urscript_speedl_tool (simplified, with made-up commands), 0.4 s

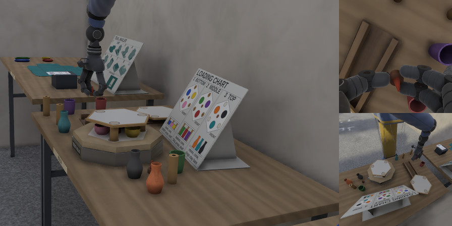R -304 403 1788, -2 100 2, -74 -2 67, 13, tips 0 -20 158, 15 16 160, -15 15 160. Base. Camera 507, 2 25 97, 100 -7 0

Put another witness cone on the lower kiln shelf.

speedl(in_tool([0.094, -0.211, -0.082, 0.00, 0.00, 0.00]), a=5)
rq_move(255)
set_thumb([0.000, 0.000, 0.000])
set_index([0.000, 0.000, 0.000])
set_middle([0.000, 0.000, 0.000])
set_base([0.000, 0.000, 0.000])
